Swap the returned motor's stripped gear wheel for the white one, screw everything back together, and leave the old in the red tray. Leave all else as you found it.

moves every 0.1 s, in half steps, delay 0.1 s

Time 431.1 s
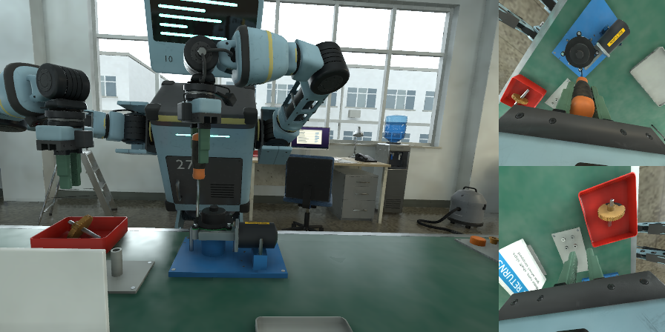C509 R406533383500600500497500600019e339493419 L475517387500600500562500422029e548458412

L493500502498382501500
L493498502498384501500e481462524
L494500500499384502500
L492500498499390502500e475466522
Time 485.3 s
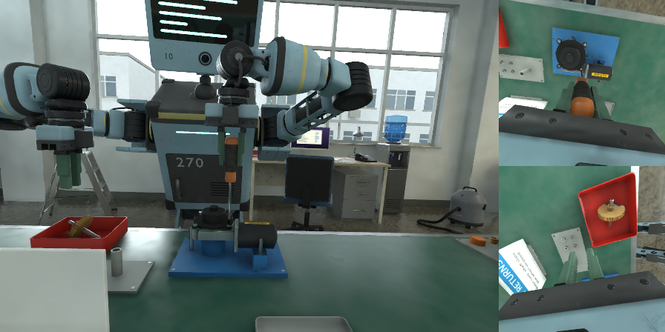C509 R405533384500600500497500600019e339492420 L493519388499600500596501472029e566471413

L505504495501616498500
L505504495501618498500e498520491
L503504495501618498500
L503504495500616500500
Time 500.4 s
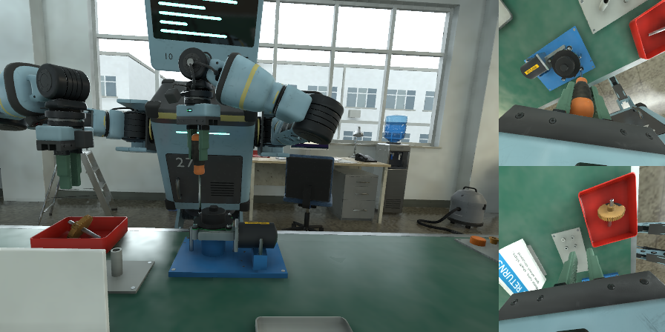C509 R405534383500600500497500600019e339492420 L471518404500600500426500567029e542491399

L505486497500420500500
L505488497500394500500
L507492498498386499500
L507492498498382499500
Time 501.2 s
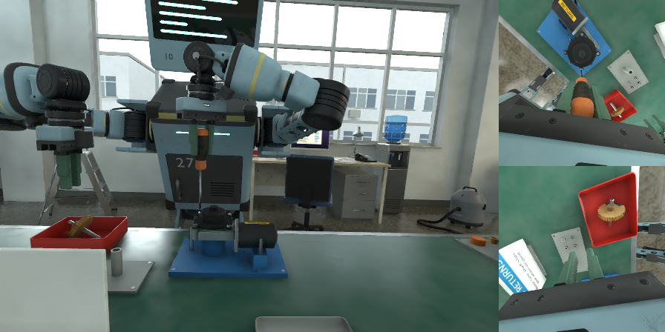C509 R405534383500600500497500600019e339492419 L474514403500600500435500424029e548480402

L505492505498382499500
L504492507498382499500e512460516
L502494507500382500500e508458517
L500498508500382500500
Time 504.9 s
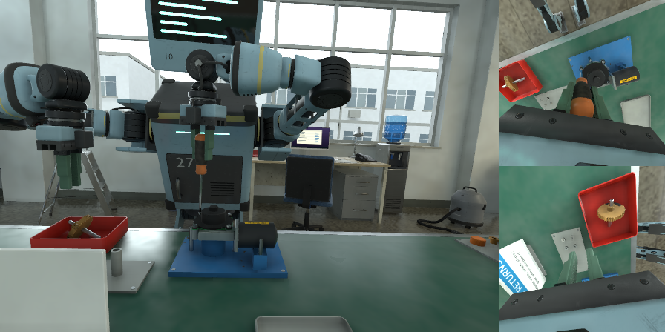C509 R405534384500600500497500600019e339492420 L473518406499600501580501440029e551470407

L504504493498618499500e496524491
L500504492498620499500
L499504489498618499500
L498504491500618500500
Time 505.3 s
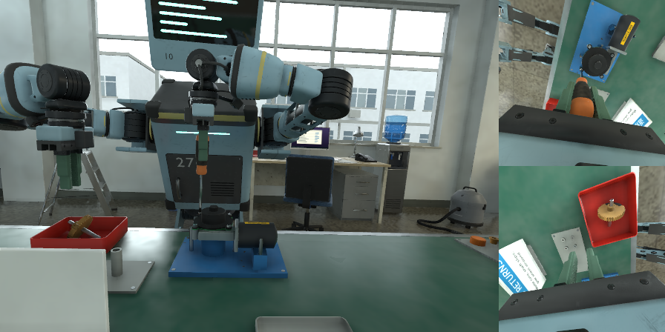C509 R405534384500600500497500600019e339492420 L474518405499600501493501400029e550479403

L496502491500618500500e488524491
L493502494498618501500e487518493
L493502494498618501500e490526491
L493502496499620502500e486524490
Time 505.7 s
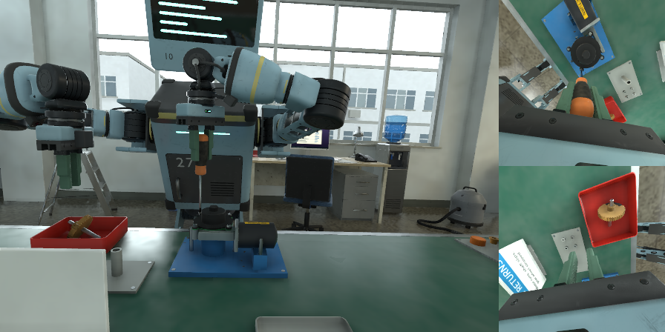C509 R405533384500600500497500600019e339492420 L473518404500600501426501433029e548483402

L492504498499618502500
L492504500499618502500
L493502502499618502500
L493504502501618502500e489522495
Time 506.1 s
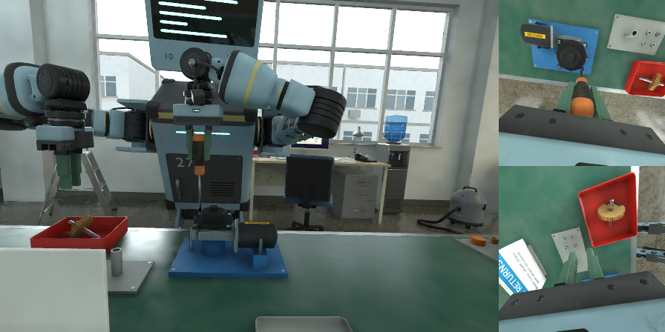C509 R405533384500600500497500600019e339492420 L471518403500600500404500527029e543489399

L495502505501604502500e492508498
L498494501499534502500e503484503
L501488498499456502500
L503486497499408502500
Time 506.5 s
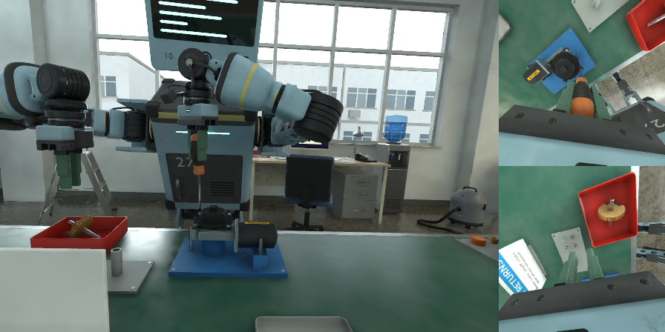C509 R405534383500600500497500600019e339492420 L471517404500600500425500567029e543488400

L507490496500390500500
L507492496499384498500e514466510
L507492498499382498500e516466510
L506492502498384499500e516470510
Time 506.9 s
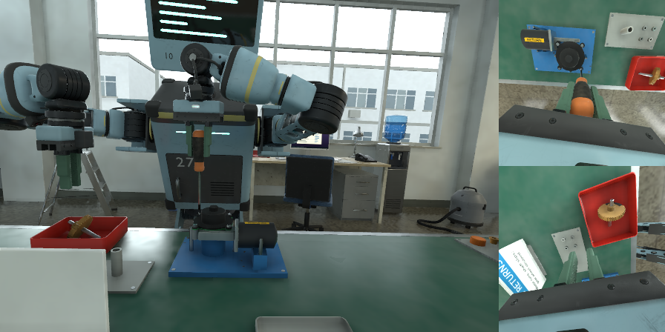C509 R406534383500600500497500600019e339492420 L472516403500600500400500501029e545483401

L507492504500384500500e515468512
L507494504500382500500e511466513
L505494503500382500500e511468513
L505492505500382500500
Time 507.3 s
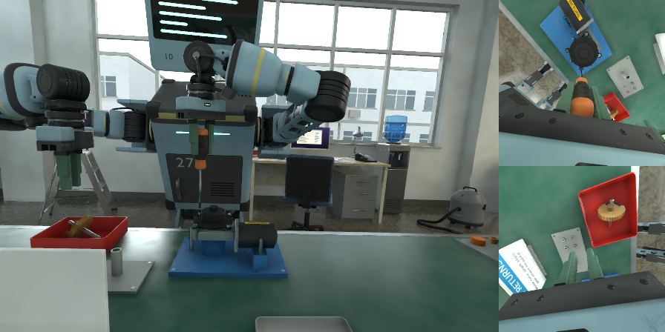C509 R405534384500600500497500600019e339492420 L473514404500600500435500424029e548476404

L502494507500382500500
L500496506500382500500e506460518
L500498506500382500500
L498498508500382500500
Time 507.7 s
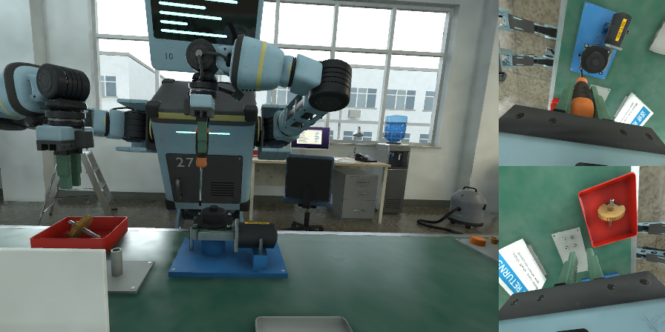C509 R406534383500600500497500600019e339492420 L474513405499600500518500402029e550469407

L498500508500382500500e499464518
L497500505500382500500e496458522
L495498503500382500500
L493498502500382500500
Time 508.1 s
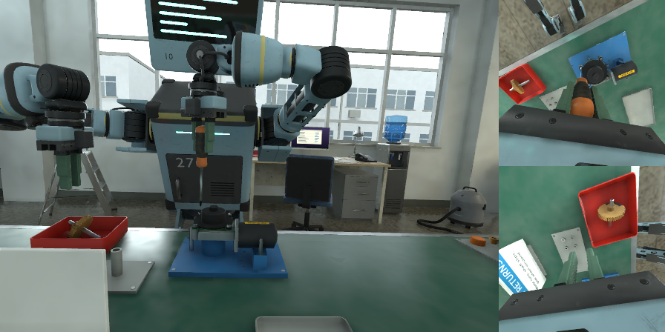C509 R405534383500600500497500600019e339492420 L473513406500600500588500452029e551461411

L493500502500382500500e489458524
L492500500500384500500
L492498500500390500500
L496498499500424500500
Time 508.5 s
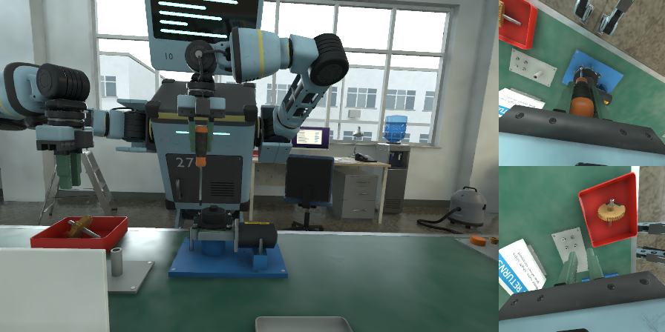C509 R405533383500600500497500600019e339492420 L472513407500600500593500538029e549452416

L499498498500462500500
L500500500500486500500
hold
hold
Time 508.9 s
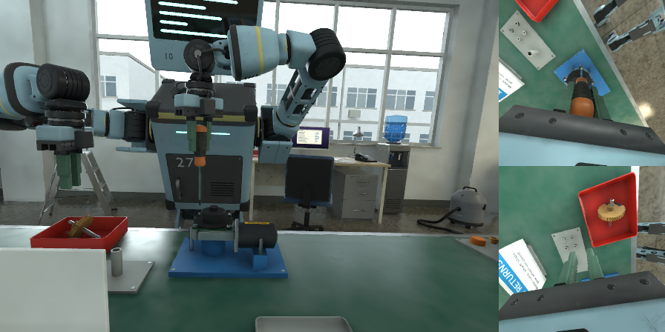C509 R406534383500600500497500600019e339492420 L471513407500600500572500569029e547449418

hold
L502510501e503516488
L502518501e505524483
L502518501e504522485
L500514500e501518488
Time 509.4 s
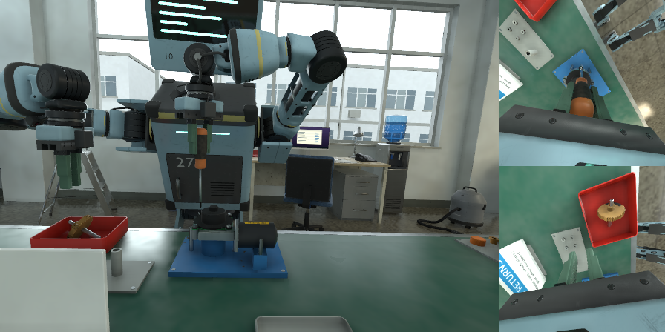C509 R406534383500600500497500600019e339492420 L472516407500600500572500569029e548453415

L500514500e501516490
L500512500
L500506500
hold
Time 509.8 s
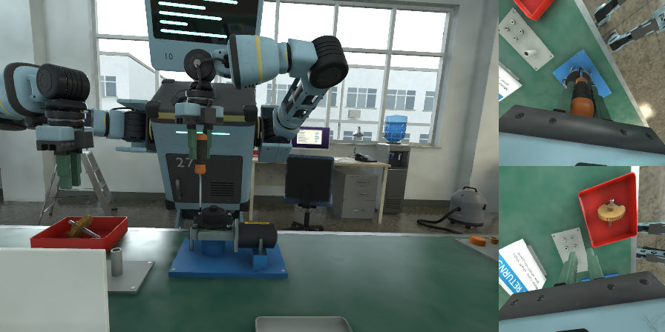C509 R405534383500600500497500600019e339492420 L471518407499600500572501569029e548455414

hold
hold
L503502503501548498500
L506502502501596498500e507532481
L508502500501614498500
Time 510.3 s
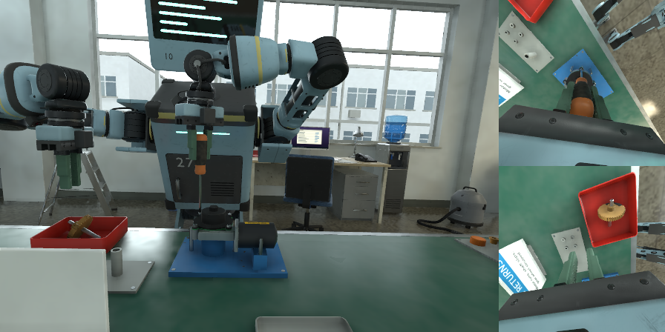C509 R405534384500600500497500600019e339492420 L472518407499600499587501549029e549458412

L511502499501616498500e509538482
L509502498501616498500e506534485
L509502496501616498500e502536484
L508504494501618498500e500536484
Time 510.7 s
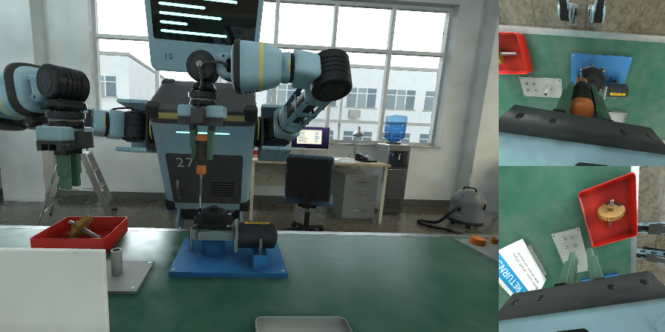C509 R405534384500600500497500600019e339492420 L473518407499600500597501476029e551465409

L506504493501616498500e498534485
L504504491499616498500e497530487
L503502490499616498500
L501502490499614498500
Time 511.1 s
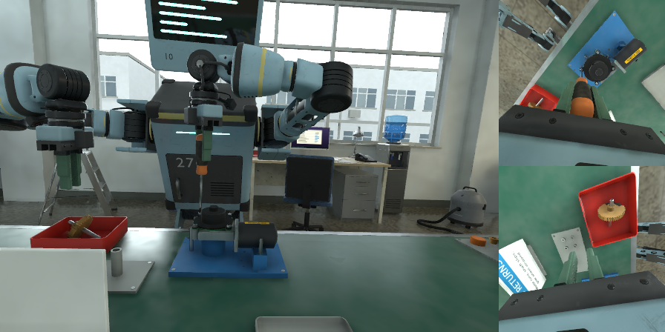C509 R405533384500600500497500600019e339492420 L474518406499600501533501406029e551474405

L500504492499616498500
L498504491498616499500e492526490
L498502493498616499500e490522491
L495502495498616499500
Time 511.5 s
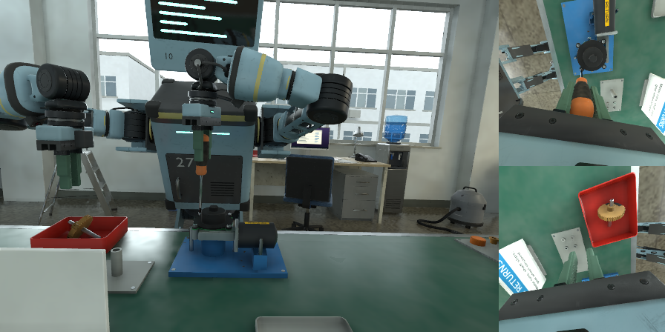C509 R405533384500600500497500600019e339492420 L474518404499600501449500414029e549480403

L493502494498616499500e486526490
L493502496500616500500e486520492
L492502498500616500500e486520490
L494502500499618502500e485520494
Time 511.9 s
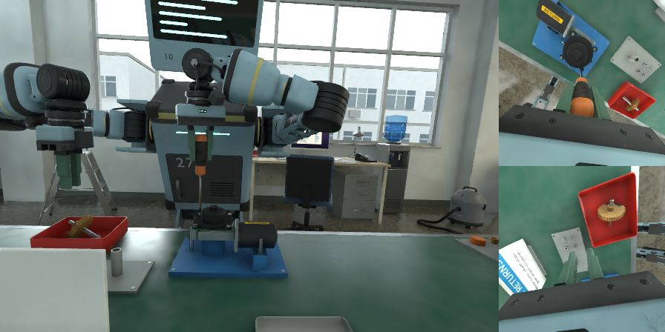C509 R405534384500600500497500600019e339492419 L472518403500600501401500484029e546486401

L493504502499616502500
L495504505500612500500
L495502505502602501500e493514496
L498496501502540501500e504490501
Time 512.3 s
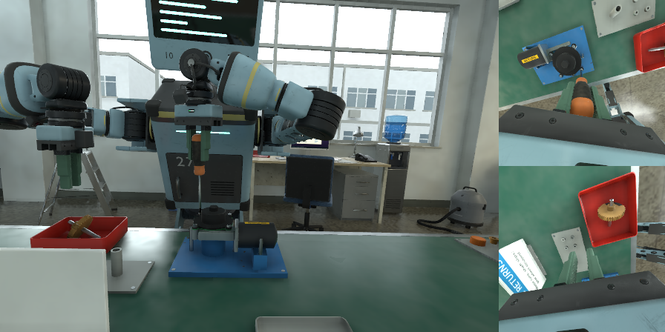C509 R406534384500600500497500600019e339492420 L471518404500600500417500556029e543489400

L501488498500466500500
L503484497500416500500
L505488497498392499500
L507494496498384499500e514468510
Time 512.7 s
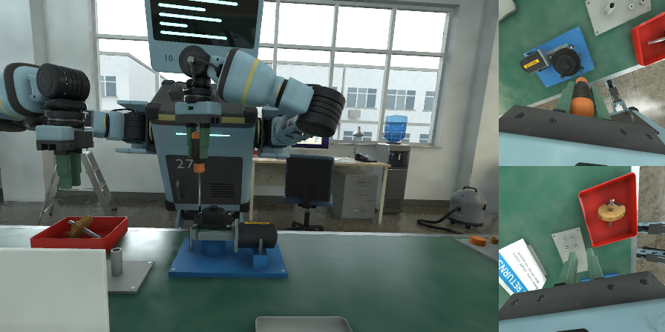C509 R405533383500600500497500600019e339493419 L471516404500600500412500547029e544486400

L507492498498382499500
L506492500500382500500e513466512
L508494502500384500500e513470512
L508494502498382499500e515466514
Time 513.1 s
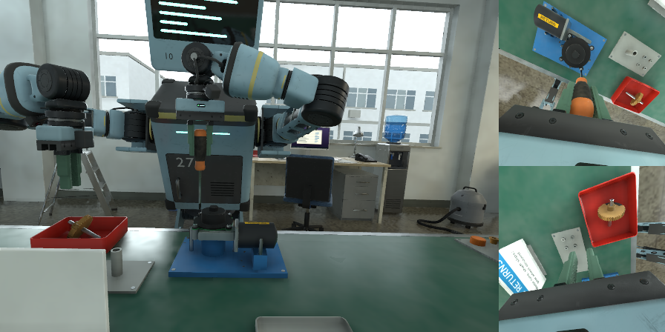C509 R406534384500600500497500600019e339492420 L473515403500600500412500452029e548477403

L507494506498382499500e513468514
L505492505500382500500e510466515
L502492507500384500500e508462517
L502496507500384500500e506462518
